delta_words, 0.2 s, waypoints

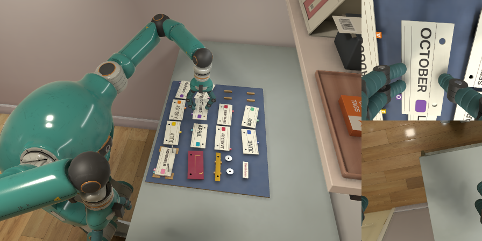R -163 681 322, 0 100 0, 27 0 96, 126, tips 0 -75 146, 12 74 147, -12 74 147. L 80 859 953, 0 100 0, 99 0 -13, 38, tips 0 29 146, 12 -26 147, -12 -27 147. Base. Camera 1754, 0 70 71, 100 0 0

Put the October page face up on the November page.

R right 0 L left 50 up 20 near 100 tipaway 0 close 15t500484496i500511497m500511497 B500500500
